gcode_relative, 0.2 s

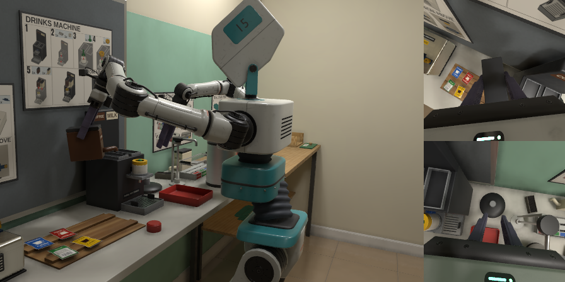R 508 -130 219, 38 -1 -92, -3 -100 -1, 38. L 587 276 308, 36 18 -91, 52 -85 4, 54. Base. Camera -340 1287 508, 39 -91 -16, -92 -40 4

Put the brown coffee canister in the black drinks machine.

T2 G91 G1 X-10.7 Y-51.1 Z15.2 A1.4 B-2.2 C-11.2 S43.6
